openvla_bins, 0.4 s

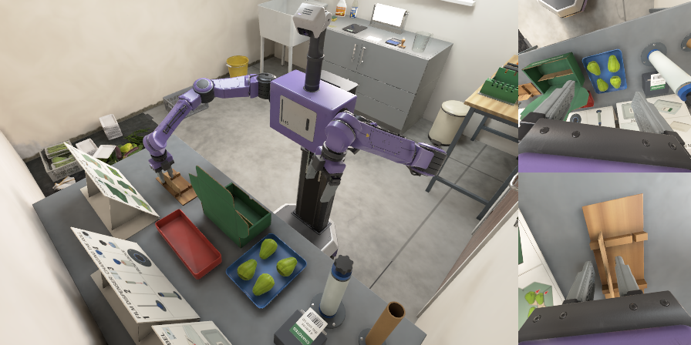R -432 21 1422, 2 72 70, 73 -49 49, 35. L 183 43 949, -20 75 63, 31 66 -68, 94. Base. Camera 1066, -1 -72 -70

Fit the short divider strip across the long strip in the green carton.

128 129 129 128 128 128 1 128 128 128 128 128 128 255 128 128 128
